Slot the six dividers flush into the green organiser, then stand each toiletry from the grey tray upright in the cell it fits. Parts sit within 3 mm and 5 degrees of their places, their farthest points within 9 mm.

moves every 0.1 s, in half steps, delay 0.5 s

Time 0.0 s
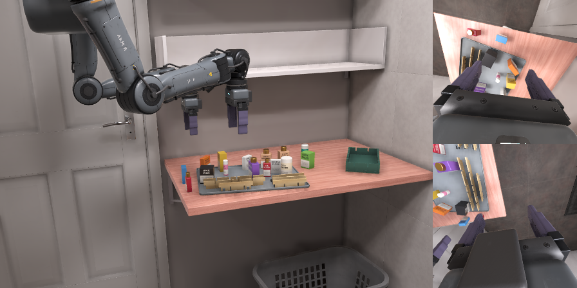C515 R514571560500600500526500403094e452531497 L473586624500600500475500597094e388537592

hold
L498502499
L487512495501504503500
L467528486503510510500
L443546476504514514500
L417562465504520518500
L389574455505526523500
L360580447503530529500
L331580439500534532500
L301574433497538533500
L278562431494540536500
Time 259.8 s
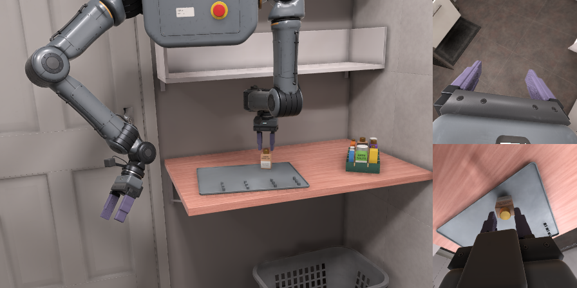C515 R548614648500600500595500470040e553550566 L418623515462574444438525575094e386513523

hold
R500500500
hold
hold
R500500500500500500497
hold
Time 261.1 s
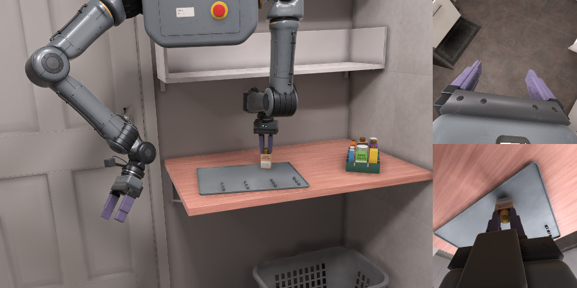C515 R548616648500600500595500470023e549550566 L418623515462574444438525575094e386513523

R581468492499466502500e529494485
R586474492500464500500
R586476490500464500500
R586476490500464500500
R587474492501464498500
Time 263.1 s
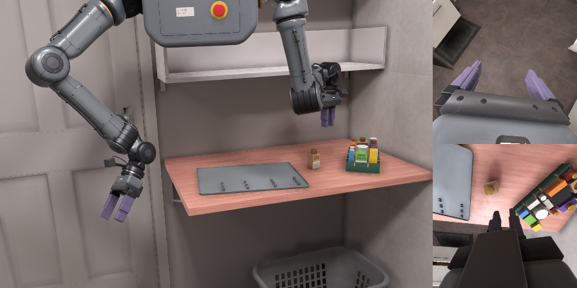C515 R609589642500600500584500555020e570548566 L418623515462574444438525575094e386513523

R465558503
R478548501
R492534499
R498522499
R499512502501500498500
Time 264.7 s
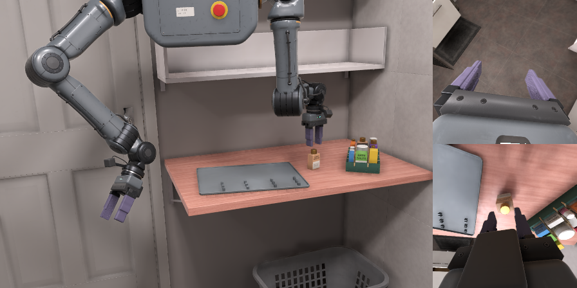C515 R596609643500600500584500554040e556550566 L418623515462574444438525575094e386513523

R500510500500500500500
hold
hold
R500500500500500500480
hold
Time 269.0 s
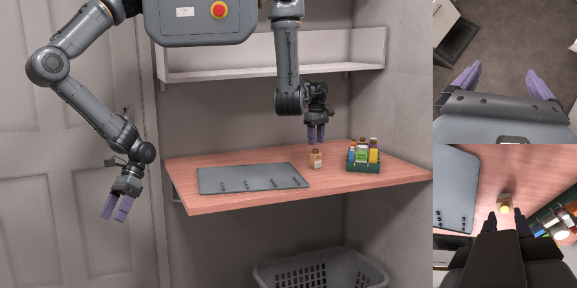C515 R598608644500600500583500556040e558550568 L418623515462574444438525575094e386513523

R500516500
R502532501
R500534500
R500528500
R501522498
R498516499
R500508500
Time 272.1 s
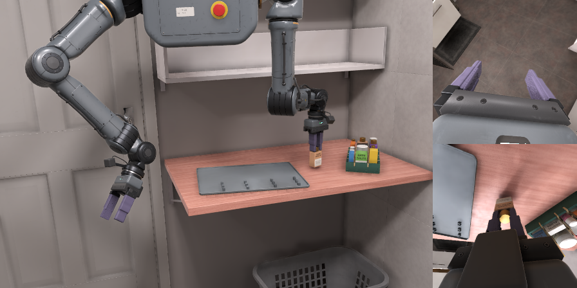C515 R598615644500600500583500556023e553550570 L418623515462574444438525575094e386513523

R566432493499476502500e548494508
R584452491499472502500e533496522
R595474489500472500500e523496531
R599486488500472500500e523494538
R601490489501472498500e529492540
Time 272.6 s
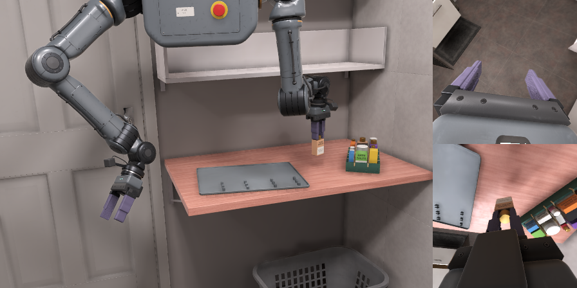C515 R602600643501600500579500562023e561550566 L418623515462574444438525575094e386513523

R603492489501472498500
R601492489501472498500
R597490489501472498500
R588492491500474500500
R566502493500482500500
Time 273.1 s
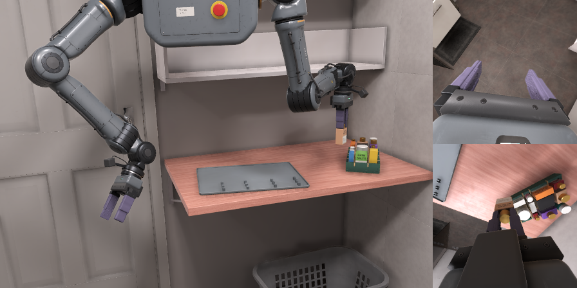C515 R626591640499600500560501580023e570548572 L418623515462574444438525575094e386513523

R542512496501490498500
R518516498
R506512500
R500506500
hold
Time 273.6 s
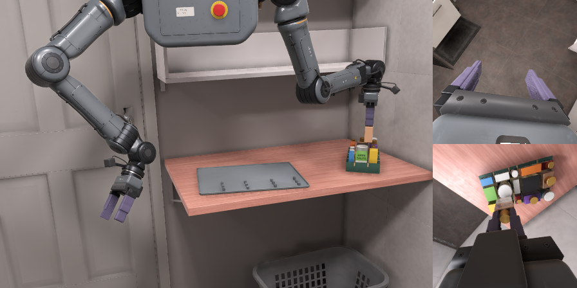C515 R652589638499600500538500593023e580544584 L418623515463574444438525575094e386513523

hold
R500500500
R500502500
R500516500
R500530500
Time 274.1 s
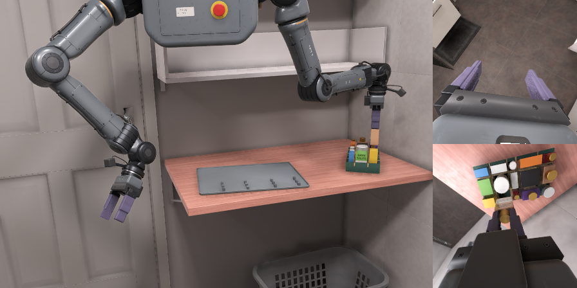C515 R656592637500600500535500594023e582543586 L418623515462574444438525575094e386513523

R500550500
R500564500
R497560501
R499544502
R502536501
R501532498
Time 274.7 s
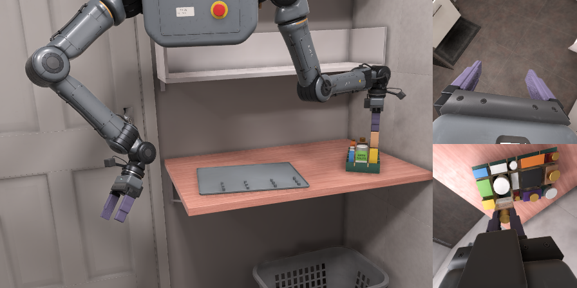C515 R656595637500600500535500594023e582543587 L418623515462574444438525575094e386513523

R498528499
R499522502
hold
R501502498
hold
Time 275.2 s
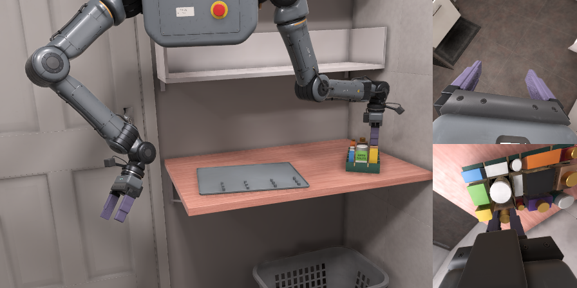C515 R656610637500600500535500594023e581543589 L418623515462574444438525575094e386513523

hold
R500502500500500500510
R500502500500500500506
hold
hold
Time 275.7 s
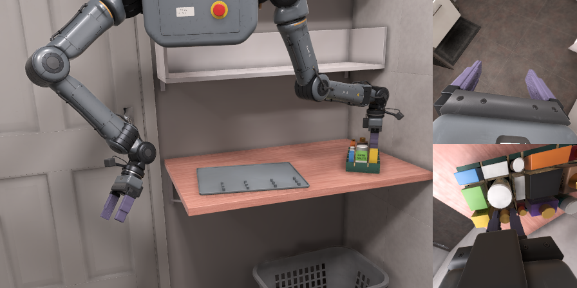C515 R656614637500600500535500594023e581542590 L418623515462574444438525575094e386513523

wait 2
R500496500
R500482500
R500462500
R500434500
R495414496500500500540
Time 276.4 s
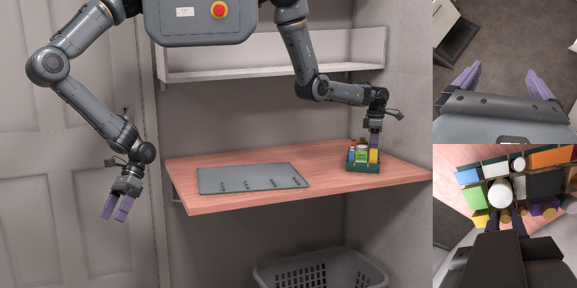C515 R656615637500600500535500594029e581542590 L418623515462574444438525575094e386513523

R485406488499500502540
R476410483499500502540
R476430483500500500540e502506469
R479452486499500502540
R488470492499500502540
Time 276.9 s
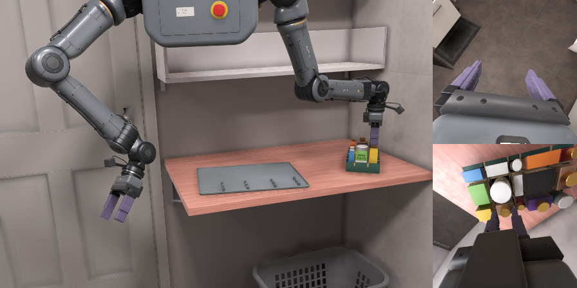C515 R656606637500600500535499594029e580543588 L418623515462574444438525575094e386513523

R495482496
hold
R498500499
hold
hold
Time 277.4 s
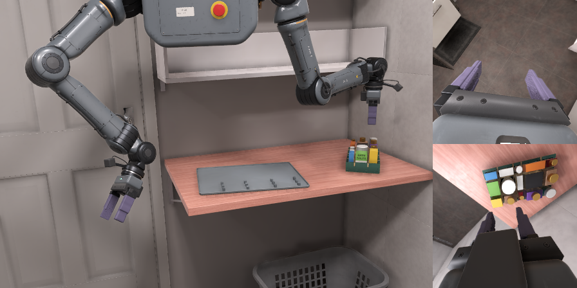C515 R650585634500600500535500594055e580545580 L418623515462574444438525575094e386513523

hold
hold
hold
hold
hold
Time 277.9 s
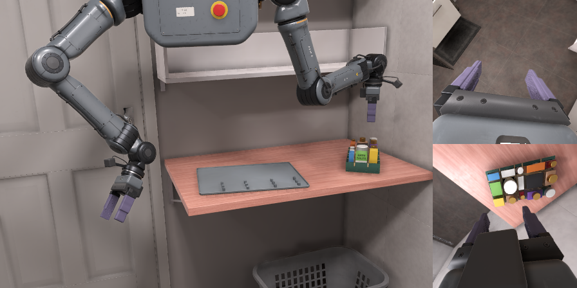C515 R650583633500600500535500593080e580545580 L418623515462574444438525575094e386513523

hold
hold
hold
hold
hold
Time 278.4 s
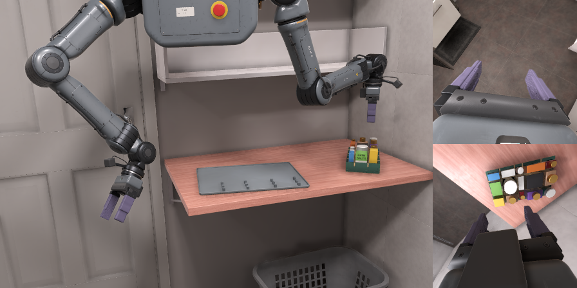C515 R650583633500600500535500594080e580545580 L418623515462574444438525575094e386513523

hold
hold
hold
hold
hold
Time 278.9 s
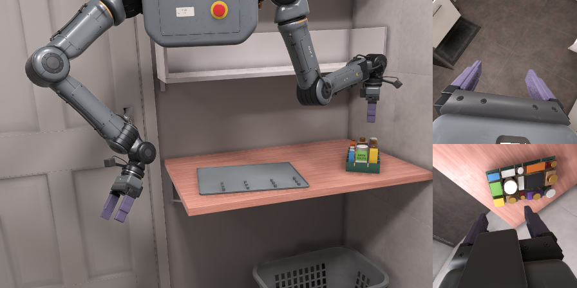C515 R650583633500600500535500594080e580545580 L418623515462574444438525575094e386513523

done
